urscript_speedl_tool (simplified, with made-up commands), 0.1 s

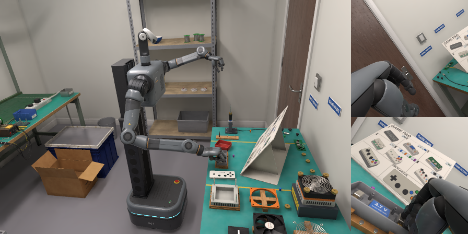R 201 874 1183, 52 85 -5, 83 -52 -19, 0, tips 23 43 81, 23 47 124, 6 44 75, -13 40 67. L 309 554 1937, 31 90 -30, -78 42 47, 7, tips 16 -29 124, 25 -63 125, 6 -44 75, -13 -40 67. Base. Camera 910, -3 44 90, 100 8 0

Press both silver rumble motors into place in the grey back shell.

right: speedl(in_tool([-0.003, -0.001, 0.008, 0.00, 0.00, 0.00]), a=5)
right: rq_move(255)
right: set_thumb([0.000, 0.000, 0.000])
right: set_index([0.000, 0.009, 0.010])
right: set_middle([0.000, 0.000, 0.000])
right: set_ring([0.000, 0.000, 0.000])
left: speedl(in_tool([0.000, 0.000, 0.000, 0.00, 0.00, 0.00]), a=5)
left: rq_move(235)
left: set_thumb([0.000, 0.000, 0.000])
left: set_index([0.000, 0.000, 0.000])
left: set_middle([0.000, 0.000, 0.000])
left: set_ring([0.000, 0.000, 0.000])
set_base([0.000, 0.000, 0.00])
